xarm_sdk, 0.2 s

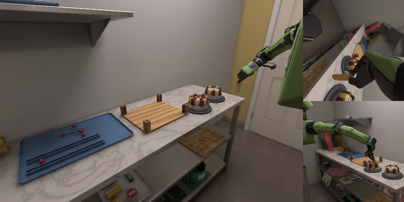R 319 -670 1018, 52 -14 -84, 26 97 0, 0, tips 15 36 124, 16 56 125, 7 45 62, -10 43 56. Base. Camera 155 504 1323, 58 -72 -39, -79 -62 -3
arm.set_servo_cartesian([319.1, -670.1, 1017.8, -179.9, 32.4, 165.1])
arm.set_gripper_position(1)
arm.move_thumb(15.3, 35.8, 123.9)
arm.move_index(16.1, 56.3, 125.3)
arm.move_middle(6.8, 45.4, 62.4)
arm.move_ring(-10.2, 43.0, 55.8)
base.move(0.0, 0.0, 0.0)

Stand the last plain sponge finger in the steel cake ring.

arm.set_servo_cartesian([346.9, -697.5, 1031.3, -179.3, 31.0, 152.0])
arm.set_gripper_position(0)
arm.move_thumb(16.1, 44.4, 121.7)
arm.move_index(17.6, 47.2, 122.2)
arm.move_middle(6.8, 45.3, 62.2)
arm.move_ring(-10.2, 42.2, 56.5)
base.move(-0.1, 0.0, 0.0)
